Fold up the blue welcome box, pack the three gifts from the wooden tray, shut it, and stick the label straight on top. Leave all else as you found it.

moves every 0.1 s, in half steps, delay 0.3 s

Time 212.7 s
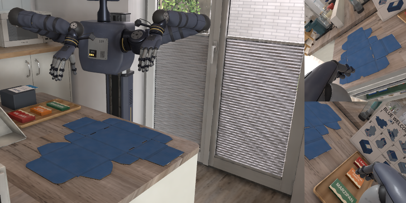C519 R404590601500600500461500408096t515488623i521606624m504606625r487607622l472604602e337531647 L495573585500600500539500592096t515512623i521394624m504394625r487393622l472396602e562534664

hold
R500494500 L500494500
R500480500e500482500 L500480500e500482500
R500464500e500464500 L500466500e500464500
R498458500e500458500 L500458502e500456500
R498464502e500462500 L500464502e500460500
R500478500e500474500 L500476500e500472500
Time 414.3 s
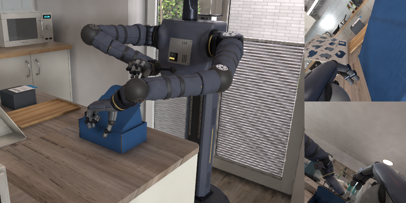C519 R487578542471548417480413456030t515524625i523569625m506569626r490540567l479539560e433544607 L458608492471596503578526443050t515486624i524421626m506420626r490460566l479461560e558567511

R485532472485500511500e496552504 L494532516
R482522473e487544518 L499522513
R482518475e485540522 L503510508
R483518480e485536522
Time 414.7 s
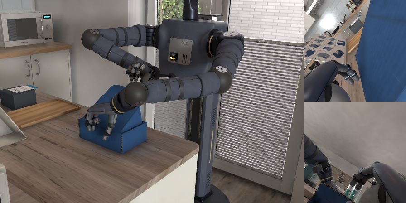C519 R485582538468539414486408464030t515524625i523569625m506569626r490540567l479539560e433552606 L457612495471596503578526443050t515486624i524421626m506420626r490460566l479461560e558569512

R488510486e494522513
Re497508506
R500500500
Rt500505500i500498501m500495500
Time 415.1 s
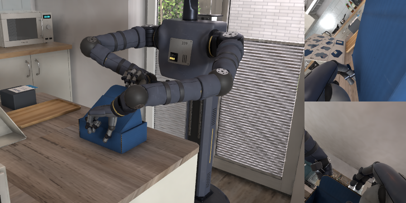C519 R481585533468538413486408464030t515524625i523569625m506569626r490540567l479539560e430560610 L457614496471596503578526444050t515486624i524421626m506420626r490460566l479461560e559570512

Rt500506500i500497501m500494500 Li500500499
Rt500506500i500496500m500494499
Rt500505500i500494500m500494500
Rt500504500i500494500m500494500
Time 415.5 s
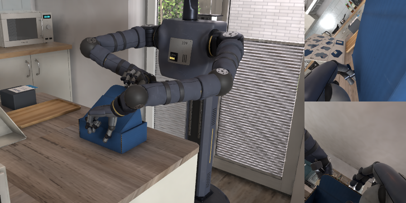C519 R481585533468538413487408464024t515528625i523568626m506565626r490540567l479539560e430560611 L457614496471596503578526444050t515486624i524421625m506420626r490460566l479461560e559570512

Rt500505500i500495500m500495500
Rt500505500i500494500m500494500
Rt500505500i500494500m500494500 Li501499501
Rt500505500i500494500m500494500
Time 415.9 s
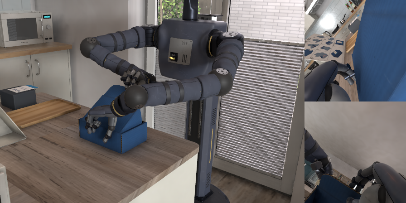C519 R481585533468538413486408464011t515533625i523561626m506558626r490540567l479539560e430560611 L457614496471596503578526444050t515486624i523421625m506420626r490460566l479461560e559570512

Rt500505500i500493500
Rt500502499i500497499m500499499
Rt500509496i499495497m500495497r500500498l500500499
Rt501517493i498492495m499492495r500500497l501500497
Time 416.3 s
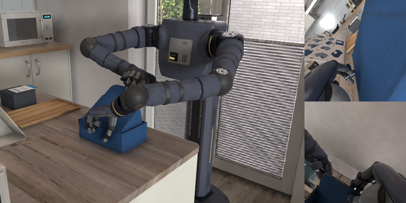C519 R481585533468538413486408464001t515538625i524555627m506553626r490540567l479539560e430560611 L457614495471596503578526444051t515486624i524420626m506420626r490460566l479461560e559570512

Rt502523491i498490495m499490495r500500497
Rt502521491m499491495r500500497l501500497 Li500501500
R500496500r500500497l501500497
R495484490496500504500i497490495r500500497 Li499501500
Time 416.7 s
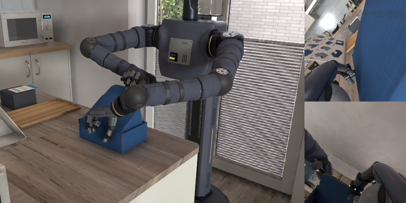C519 R481586533468538413486408464000t515540624i524554625m506551625r490540564l479539558e430560611 L457614496471596503578526444051t515486624i524420626m506420626r490460566l479461560e559570512

R488472481490500508500t502520492r500500497l500500498
R485478481482500514500i497489495r500500497l500500498e501506501
R488492484474500520500e502532504
R492510490471500520500t501519492r500501498l500501498e506554505 Li500499500
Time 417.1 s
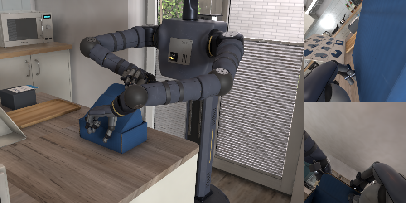C519 R480582531467535412489406467000t516540624i524554625m506551625r490540560l479539555e430558611 L457614496471596503578526443050t515486624i523421626m506420626r490460566l479461560e559570512

R496524496473500521500e507558507 Li501499500
R494540495478500518500e512562508
R488552486482500514500t501517493i496486494m499489495r500501499l500501499e513564509
R481556477488500510500t500515494i495484494m499488494e513560512 Li503500499
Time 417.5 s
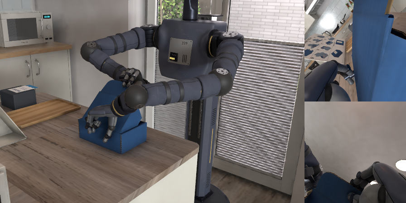C519 R479582529464512408503401487000t517542623i525556626m506552625r490540558l479540552e431567612 L457614495471596503579526444050t515486624i522421626m506420626r490460566l479461560e559570512

R473552467493502507500t500510496i497489496m499490495e513552512 L502502504t502500500i503500499
R472534469506502500500t499501500i500495499m500495498e503526511 Lt503500500
R476516476519502488500t499496501i501499499m500497498r500499501l500499501e491496510 Lt504500500
R484498485525502482500t500499499i501502499m500497498e485484511 Lt504500500i504499500
